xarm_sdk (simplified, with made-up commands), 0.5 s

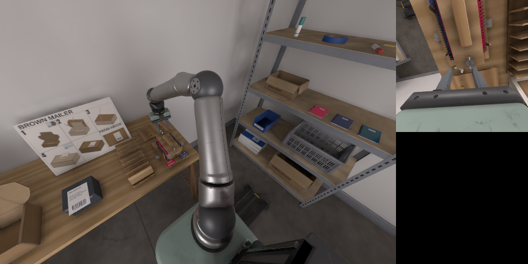R 595 -81 915, -1 0 -100, 15 99 0, 47. Base. Camera -3 102 1491, 55 -42 -72, -60 -80 0
arm.set_servo_cartesian([595.2, -80.9, 915.4, 179.9, -0.6, 171.6])
arm.set_gripper_position(362)
base.move(0.0, 0.0, 0.0)

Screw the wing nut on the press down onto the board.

arm.set_servo_cartesian([551.5, -88.6, 915.4, 180.0, 0.0, 171.5])
arm.set_gripper_position(360)
base.move(0.0, 0.1, 0.0)
